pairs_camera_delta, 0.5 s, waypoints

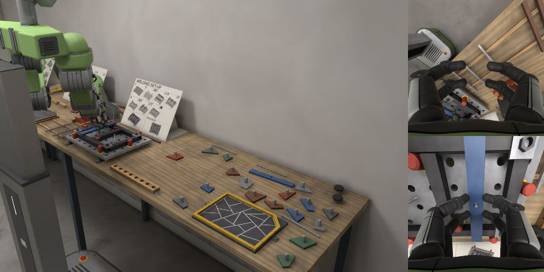R -592 -54 2039, -1 91 40, -75 -28 61, 22, tips 19 -18 146, 18 19 146, -18 19 146, -18 -19 146. L -919 -152 2080, 0 91 41, -8 -41 91, 33, tips 18 25 130, 18 -24 131, -18 -24 131, -18 25 130. Base. Camera 873, 0 -91 -41

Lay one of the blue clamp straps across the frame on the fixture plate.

R: position x=-1 y=-5 z=-3 rotation rx=-0.1 ry=-0.1 rz=+0.2 grip=-15 thumb thumb_x=+0 thumb_y=+19 thumb_z=-9 index index_x=+0 index_y=-29 index_z=-14 middle middle_x=+0 middle_y=-29 middle_z=-14 ring ring_x=+0 ring_y=+29 ring_z=-14 | L: position x=+0 y=+0 z=+0 grip=-1 thumb thumb_x=+0 thumb_y=+0 thumb_z=+0 index index_x=+0 index_y=+0 index_z=+0 middle middle_x=+0 middle_y=+0 middle_z=+0 ring ring_x=+0 ring_y=+0 ring_z=+0 | base forward=+0 left=+0 turn_left=+0.0
